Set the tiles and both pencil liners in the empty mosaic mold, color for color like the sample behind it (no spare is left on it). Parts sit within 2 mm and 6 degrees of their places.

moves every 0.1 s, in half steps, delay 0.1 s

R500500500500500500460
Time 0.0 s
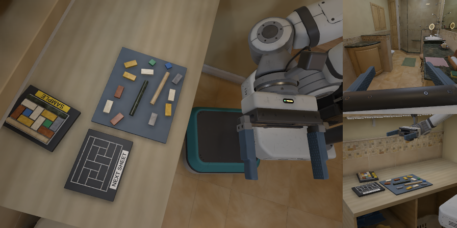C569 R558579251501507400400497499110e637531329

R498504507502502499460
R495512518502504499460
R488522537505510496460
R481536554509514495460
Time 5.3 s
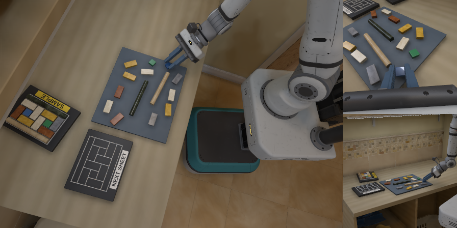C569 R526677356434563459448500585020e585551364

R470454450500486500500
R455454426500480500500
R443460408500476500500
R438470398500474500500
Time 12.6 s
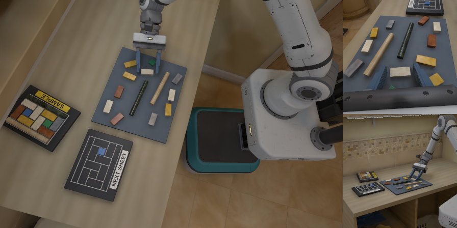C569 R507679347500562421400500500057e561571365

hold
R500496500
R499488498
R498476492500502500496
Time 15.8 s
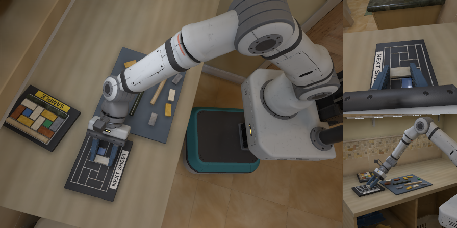C569 R475676266479562424404501527044e552572318

R502504499
R501502498
hold
hold
R499502498500500500510
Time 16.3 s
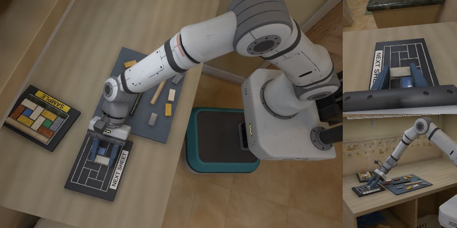C569 R476677266479562424404501527044e552573318

R499502498500500500507
hold
hold
hold
hold
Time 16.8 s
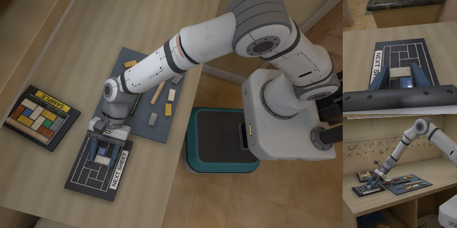C569 R475678266479562424404501527051e552573318

R501494502
R501486502
R502478501
R506474505
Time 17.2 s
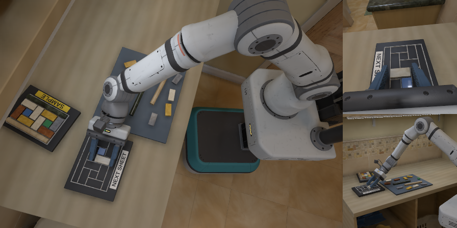C569 R476676266479562424404501527051e552572318

R517468516500498500482
R535464531500496500500
R555462550500492500500
R574468565500490500500
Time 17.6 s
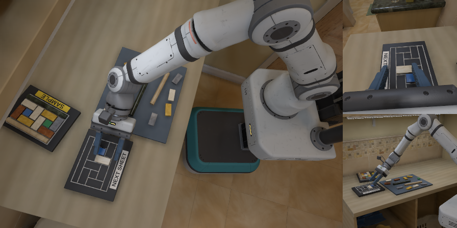C569 R481669271481562424403500525051e556567320

R583478575500488500500
R589486580502486499500
R589494580502488499500
R589500580502488499500
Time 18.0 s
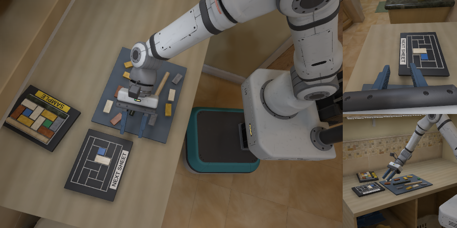C569 R499664287487562423401500517038e566557329

R589506580502486499500
R587514580501486498500
R581522574499488498500
R566528560500490500500
